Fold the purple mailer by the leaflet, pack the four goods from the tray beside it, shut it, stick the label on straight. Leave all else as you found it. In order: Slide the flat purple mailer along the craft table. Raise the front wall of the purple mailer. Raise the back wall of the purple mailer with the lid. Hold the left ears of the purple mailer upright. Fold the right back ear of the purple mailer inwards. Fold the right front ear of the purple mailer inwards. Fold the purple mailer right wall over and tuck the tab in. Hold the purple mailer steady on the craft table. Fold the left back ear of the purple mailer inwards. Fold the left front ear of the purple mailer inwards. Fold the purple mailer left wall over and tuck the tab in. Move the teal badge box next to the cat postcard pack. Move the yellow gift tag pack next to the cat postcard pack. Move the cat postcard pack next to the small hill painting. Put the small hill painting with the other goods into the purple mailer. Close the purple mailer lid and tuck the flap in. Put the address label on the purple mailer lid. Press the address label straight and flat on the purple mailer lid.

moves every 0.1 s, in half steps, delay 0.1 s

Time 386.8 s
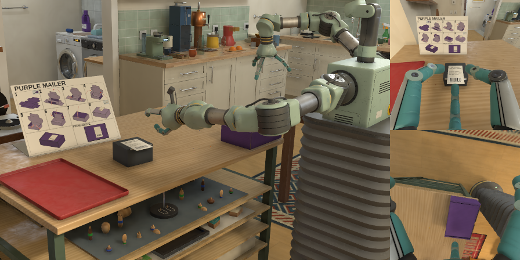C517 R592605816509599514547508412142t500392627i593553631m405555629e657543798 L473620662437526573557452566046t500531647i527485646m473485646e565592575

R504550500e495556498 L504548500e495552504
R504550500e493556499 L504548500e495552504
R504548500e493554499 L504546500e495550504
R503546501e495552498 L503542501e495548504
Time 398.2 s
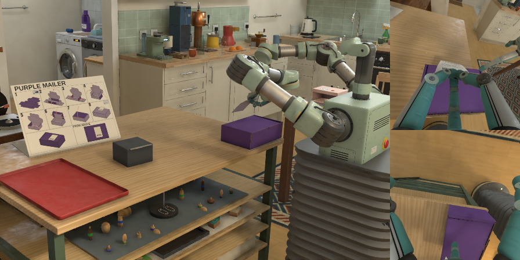C517 R592636816509599514547508412142t500392627i593553631m405555629e657575797 L574624764445553564528439574000t500508644i506501645m497496645e555573684

L563528545e567490586
L536524530
L518512514
hold
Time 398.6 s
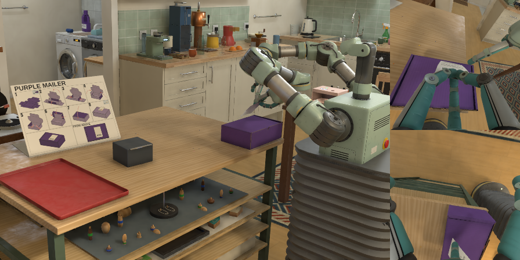C517 R592636816509599514547508412142t500392627i593553631m405555629e657575797 L582628771443554562525439576000t500508644i506501645m497496645e563571694

L501498497
hold
hold
hold
hold
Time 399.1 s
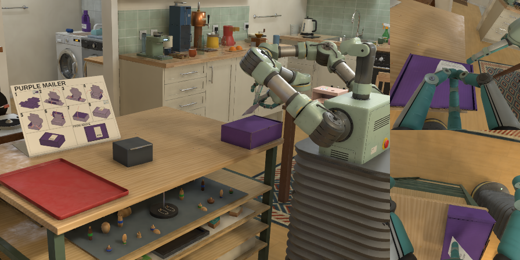C517 R592636816509599514547508412142t500392627i593553631m405555629e657575797 L582629771443554562525439575000t500508644i506501645m497496645e564571695

L497498495
hold
hold
hold
hold
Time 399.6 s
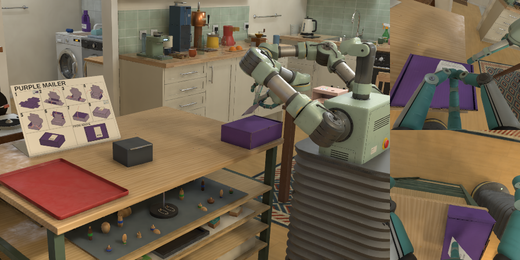C517 R592636816509599514547508412142t500392627i593553631m405555629e657575797 L582629771443554562525439575000t500508644i506501645m497496645e563571695

R496498486 L502506495502496499500
R491500476500498500500 L503516492502494499500e512498512
R485502467 L503522492502492499500e517496517
R484502466 L503524492502492499500e519496517
R483502464 L502524495502494499500e514500516
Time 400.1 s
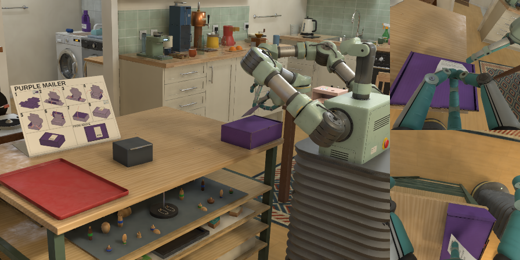C517 R591637813509599514548508412142t500392627i593553631m405555629e656575796 L582631770442554561523439576000t500508644i506501645m497496645e565571696

R484502466 L502524495e513502514
R486506471 L506522493e512500512
R489510476 L508518489e511498510
R492514482 L512516488
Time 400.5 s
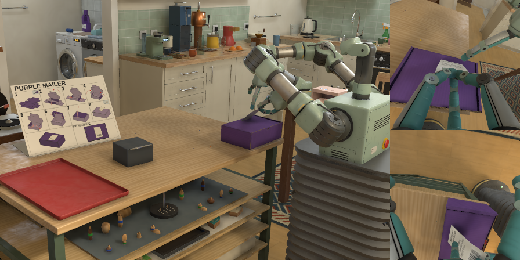C517 R588638808509599514548508413142t500392627i593553631m405555629e653575795 L582636769440553560520438576000t500508644i506501645m497496645e569569699

R492514484 L512516488
R493514486 L510518489
R492514484 L507520490
R494514483501498502500 L506522493
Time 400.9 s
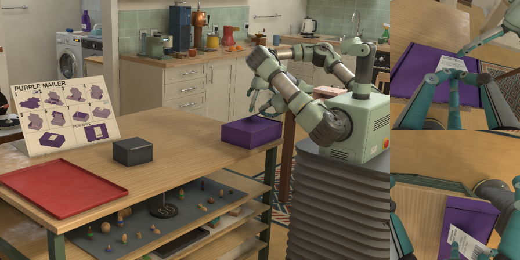C517 R586640806509599514548508412142t500392627i593553631m405555629e651576795 L584639768440553560520438576000t500508644i506501645m497496645e570570700

R494514483 L505522496e508506512
hold
R499504494 L503506496
hold
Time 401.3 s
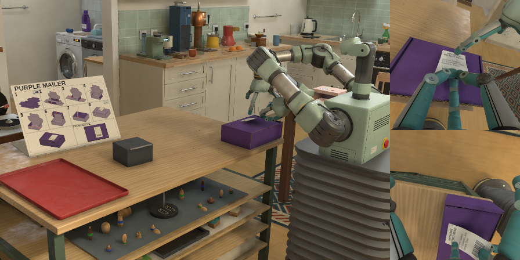C517 R585643804508599515548509413142t500392627i593553631m405555629e651578795 L585643767440553560520438576000t500508644i506501645m497496645e572570702

hold
hold
R499504498 L503498496
R499512498 L504498494
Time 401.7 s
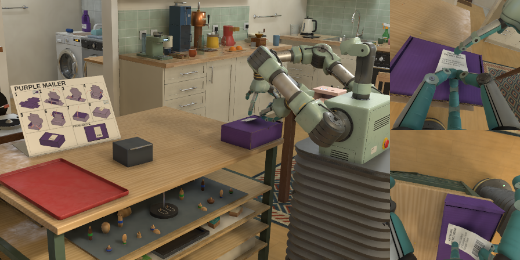C517 R585643804508599515548509413142t500392627i593553631m405555629e651578795 L585643767440553560520438576000t500508644i506501645m497496645e572570702

R498520501 L506500493
R498522501 L506500493
R500522500
R501524497
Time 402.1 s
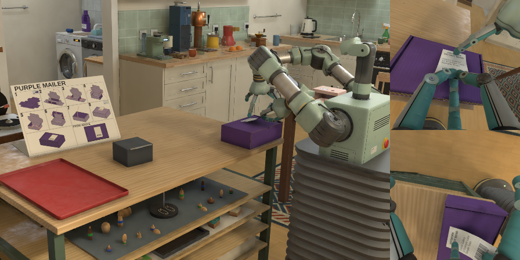C517 R585646804508599515548509413142t500392627i593553631m405555629e650579796 L585643767440553560520438576000t500508644i506501645m497496645e572570703

R501526497
R501524497
R501516497
R501512497
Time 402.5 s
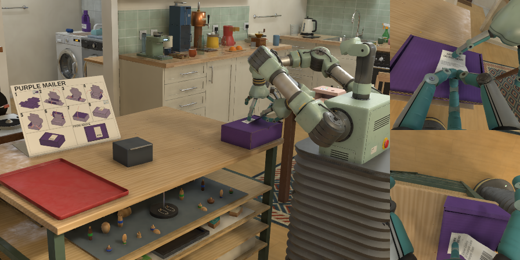C517 R585650804508599514548509413142t500392627i593553631m405556629e650582797 L585643766440553560520438576000t500508644i506501646m497496645e572570703

hold
hold
hold
Lt500487492i479509485m517512486
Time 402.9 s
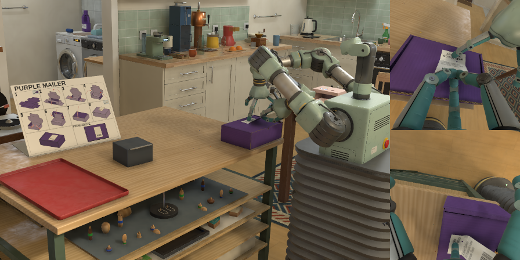C517 R585651804507599512548508413142t500392627i593553631m404556628e651583798 L586643767440553560520438576000t500508644i506501646m497496645e572570703

Lt500495498i492503496m506505496
Lt500501500i501500500m499500500
Lt500502500i502499500m498499500
Rm500499500 Lt500503499i502498499m497499499
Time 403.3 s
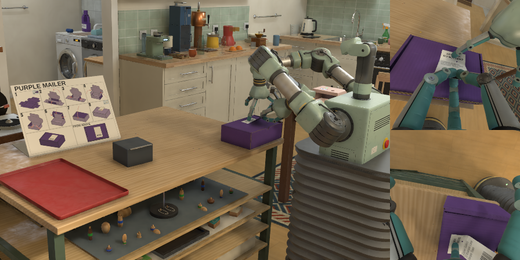C517 R585651804506599512548508413142t500392627i593553631m404556628e651583798 L586643766440553560520438576001t500510645i508501646m496494646e572570703

Lt500503499i503498499m497499499
Lt500510501i510492501m487494501
Lt500508502i509491501m485494501
Rm499499500 Li507492501m484495501
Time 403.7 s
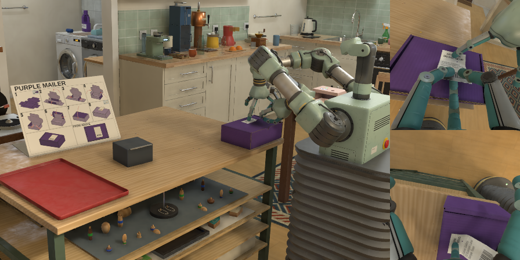C517 R585651804506599512548508413142t500392627i593553631m405555629e651583798 L585643766440553560520438576015t500518645i514496646m489490645e572570703

Lt500502501m487498501
Rm499498500
Lt500501500m495501500
Lm498503500
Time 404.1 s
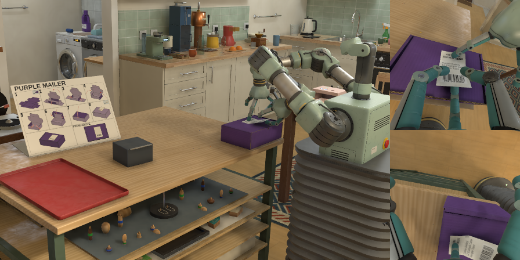C517 R585651804507599512548508413142t500392627i593553631m403556627e651583798 L585643767440553560520438576031t500521647i519490647m476485646e572570703

Lm500503500
Rm501498501 L503496496m501504501
L509492491499502498500m502503501
L515486484497504499500m503503500
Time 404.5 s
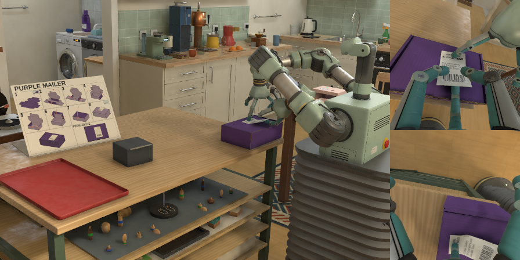C517 R585651804506599512549508413142t500392627i593553631m404555628e651583798 L586643766440553560520438576030t500521646i519490647m476488647e572570703

R501506497506502495500m500498501 L521482479495506498500
L526480475495508498500m504503499
Rm500497501 L523480474494508496500m503500499
L518480476493510494500m502499500
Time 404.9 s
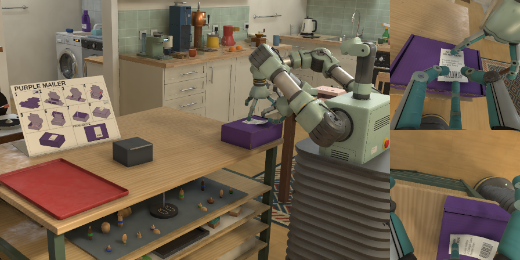C517 R585651804507599512548508413142t500392627i593553631m403555628e650583798 L590640763443556561523440577027t500521646i519490647m480490647e572568700

L505472473484522490500
Rm501497502 L489462472474536488500
L467450471468546484500
L449444475465552481500
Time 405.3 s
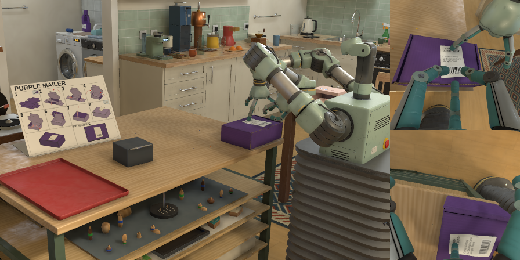C517 R585651804507599512548507413142t500392627i593553631m404555628e650583798 L590636759454565561530447579027t500521646i519490647m481489647e566567693

Rm502497502 L432438483464552479500
L422434488464554479500
Rm502497502 L414432492464554479500
L417436492467552480500
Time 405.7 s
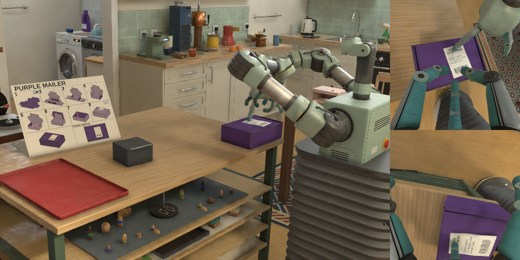C517 R585651804507599512548507413142t500392627i593553631m405555629e650583798 L580627756480581555548459578027t500521646i519490647m481489647e551570671

L443452496478538486500
Rm500498501 L472474497489522492500
hold
hold
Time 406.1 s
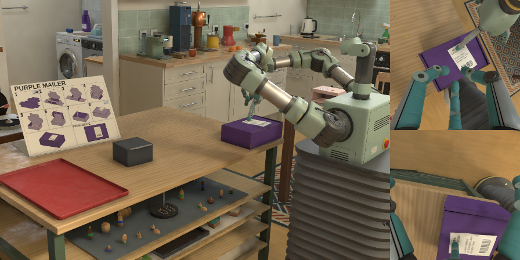C517 R584651804507599512548507413142t500392627i593553631m405555628e651583798 L571620756498588547560464571027t500521646i519490647m481489647e547573663

hold
hold
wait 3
L502500499
hold
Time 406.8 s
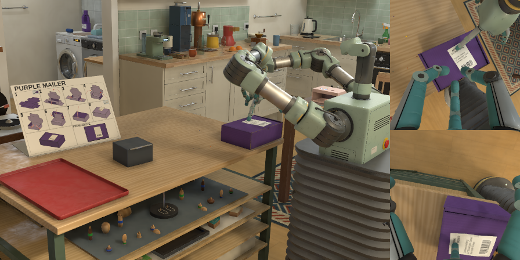C517 R585651804507599512548507413142t500392627i593553631m404556628e650583798 L571620756498588547561464571027t500521646i519490647m481489647e547573663

hold
R503506496506506495500
R506506495506510495500
R510506493506512495500
R512506492505514496500m502496503
R511506490505514496500
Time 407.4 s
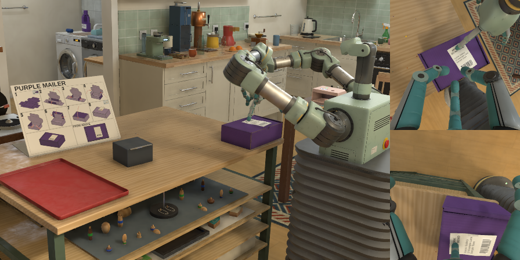C517 R586651803508599512545507411142t500392627i593553631m404556628e651582798 L571620756498588547561464571027t500521646i519490647m481489647e547573663

R511506490505514496500
hold
hold
R504506498506504495500
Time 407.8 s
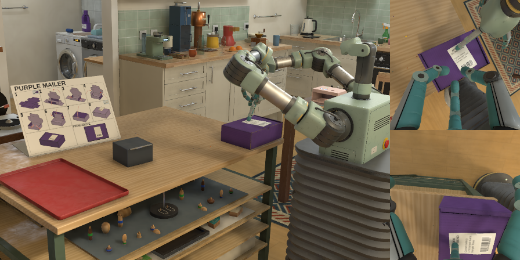C517 R587651802508599511539507408142t500392627i593553631m404555628e652582799 L571621756498588547561464571027t500521646i519490647m481489647e547573663

R502506499
hold
hold
R512484497506502495500 L496520500
R526464494508502494500 L489542501
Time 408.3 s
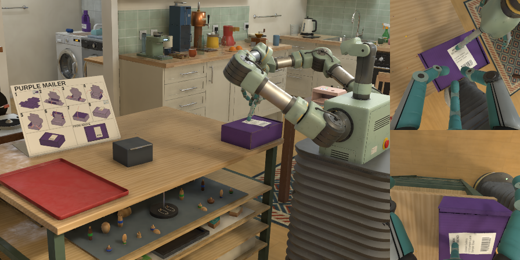C517 R587651802509599511539507408142t500392627i593553631m404555628e652582798 L571621756498588547561464571027t500521646i519490647m481489647e547573663

R550456490512502492500 L485560501
R570462485512500492500m500501500 L485562501
R585472483511500490500m499503498 L487562500
R589480483511500490500 L486564502
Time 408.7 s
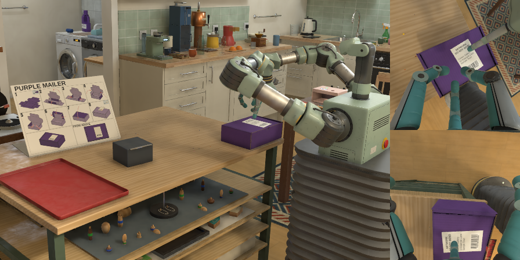C517 R595645801512598517539511408142t500392627i593553631m405553630e656577798 L568630756498588547561464571027t500521646i519490647m481489647e544577663

R589482483509500491500 L484566503
R584486485509500491500 L486564502
R563496493508500494500 L489554501
R540508501506500495500 L496546500
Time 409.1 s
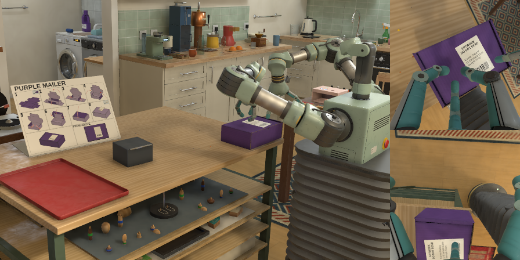C517 R611643798517596523539515409142t500392627i593553631m405555629e668571800 L565643757498588547561464571027t500521646i519490647m481489647e541585664

R521518503 L500538500
R510522502 L502534499
R503518501 L502522499
hold
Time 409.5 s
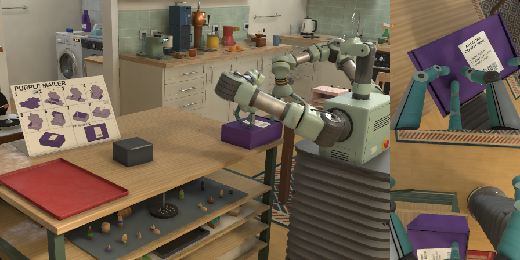C517 R613646799518595524539515409142t500392627i593553631m405555629e669572801 L565648757498588547561464571027t500521646i519490647m482489646e540588665

hold
R502498499
Lm497498501
Lm496497502
hold
Rm499500499
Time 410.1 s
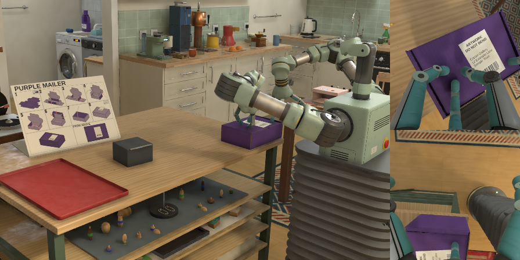C517 R613647799518595524539515409142t500392627i593553631m405555629e669573801 L565649757498588547561464571025t500521646i519490647m483491645e540589665

R501498502 Lm495496503
hold
Rm499501499 Lm494495503
hold
Lm494495503
hold
Lm493495503
L500498500494500501500t500509500i507495500m485490503
L500488500484498503500t500517500i515491500m475484502
